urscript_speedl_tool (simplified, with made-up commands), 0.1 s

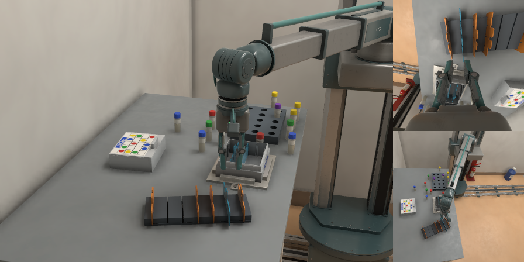R 79 522 975, 0 100 -2, -100 0 0, 22. Base. Camera 635, 0 41 91, 100 0 0

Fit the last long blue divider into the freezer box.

speedl(in_tool([0.049, 0.021, 0.048, 0.01, -0.02, -0.10]), a=5)
rq_move(197)
set_base([0.000, 0.000, 0.00])
